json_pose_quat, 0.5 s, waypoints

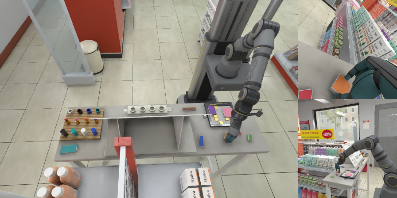R 557 -161 875, 0 -1 -100, 87 -50 0, 19, tips 13 17 104, 13 61 105, 5 36 60. Base. Camera 879 -552 1631, -59 2 -81, 3 100 1
{"arm": {"position": [0.557, -0.161, 0.875], "rotation": [0.003, 0.866, 0.500, -0.003], "gripper": 0.019, "thumb": [0.013, 0.017, 0.104], "index": [0.013, 0.061, 0.105], "middle": [0.005, 0.036, 0.060]}, "base": [0.000, 0.000, 0.000]}

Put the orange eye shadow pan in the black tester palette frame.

{"arm": {"position": [0.540, -0.151, 0.907], "rotation": [0.002, 0.929, 0.369, -0.002], "gripper": 0.004, "thumb": [0.013, 0.022, 0.104], "index": [0.013, 0.056, 0.104], "middle": [0.005, 0.036, 0.057]}}
